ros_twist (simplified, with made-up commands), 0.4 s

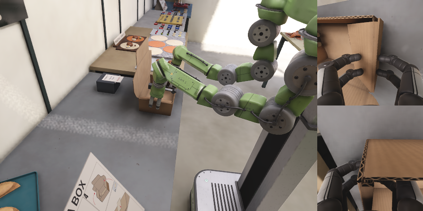R 484 -408 10, 23 -3 -97, 6 100 -1, 4, tips 19 -12 131, 18 8 130, -18 7 129, -18 -13 130. L 530 -143 68, 8 -33 -94, 10 94 -32, 34, tips 19 23 131, 18 -27 134, -18 -23 131, -18 23 131. Base. Camera 471 764 697, 4 -81 -58, -99 -9 7

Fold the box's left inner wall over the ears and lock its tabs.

right_twist: {linear: {x: 0.000, y: 0.000, z: 0.000}, angular: {x: 0.00, y: 0.00, z: 0.00}}
right_gripper: {position: 0.000}
right_thumb: {thumb_x: 0.000, thumb_y: 0.000, thumb_z: 0.000}
right_index: {index_x: 0.000, index_y: 0.000, index_z: 0.000}
right_middle: {middle_x: 0.000, middle_y: 0.000, middle_z: 0.000}
right_ring: {ring_x: 0.000, ring_y: 0.000, ring_z: 0.000}
left_twist: {linear: {x: 0.000, y: 0.000, z: 0.000}, angular: {x: 0.00, y: 0.00, z: 0.00}}
left_gripper: {position: 0.030}
left_thumb: {thumb_x: 0.000, thumb_y: -0.010, thumb_z: -0.003}
left_index: {index_x: 0.000, index_y: -0.012, index_z: -0.004}
left_middle: {middle_x: 0.000, middle_y: 0.022, middle_z: -0.005}
left_ring: {ring_x: 0.000, ring_y: -0.020, ring_z: -0.004}
cmd_vel: {linear: {x: 0.000, y: 0.000}, angular: {z: 0.000}}
